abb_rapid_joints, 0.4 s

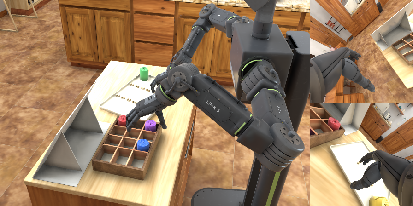R joints 80 71 -119 127 18 -55 91, 421 -267 879, 0 0 -100, 100 -5 0, 64, tips 12 1 105, 20 78 106, 6 78 105, -8 34 55, -18 33 49. L joints 121 93 -93 120 85 -81 27, 422 400 1192, 0 0 -100, -100 0 0, 81, tips 13 10 103, 18 -89 104, 3 -90 105, -11 -90 102, -24 -88 86. Torso joints 781. Base. Camera 341 1166 1809, 6 -82 -57, -100 -9 1
T_ROB_R: MoveAbsJ [79.8,70.7,-119.4,127.2,18.2,-54.8,91.0], vmax, fine, tool0;
T_ROB_R: g_MoveTo 64.1;
T_ROB_R: Set_thumb [12.3,1.1,104.6];
T_ROB_R: Set_index [20.3,77.9,105.5];
T_ROB_R: Set_middle [5.6,77.7,105.2];
T_ROB_R: Set_ring [-8.1,34.0,55.1];
T_ROB_R: Set_little [-18.2,33.3,49.4];
T_ROB_L: MoveAbsJ [120.5,93.4,-93.4,120.4,85.2,-81.4,27.2], vmax, fine, tool0;
T_ROB_L: g_MoveTo 80.6;
T_ROB_L: Set_thumb [12.7,10.4,103.3];
T_ROB_L: Set_index [17.7,-89.1,104.2];
T_ROB_L: Set_middle [3.3,-89.6,105.2];
T_ROB_L: Set_ring [-10.5,-90.1,102.1];
T_ROB_L: Set_little [-23.7,-87.9,85.7];
Set_torso [780.9];
Set_base [0.0,0.0,0.0];

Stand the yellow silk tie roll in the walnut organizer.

T_ROB_R: MoveAbsJ [81.9,91.6,-119.6,116.2,37.7,-26.3,50.5], vmax, fine, tool0;
T_ROB_R: g_MoveTo 63.8;
T_ROB_R: Set_thumb [12.4,1.1,104.6];
T_ROB_R: Set_index [20.3,78.0,105.5];
T_ROB_R: Set_middle [5.5,77.9,105.2];
T_ROB_R: Set_ring [-8.1,34.0,55.2];
T_ROB_R: Set_little [-18.0,33.3,49.5];
T_ROB_L: MoveAbsJ [120.5,93.2,-93.4,120.3,85.1,-81.4,27.2], vmax, fine, tool0;
Set_base [-0.1,0.0,0.0];
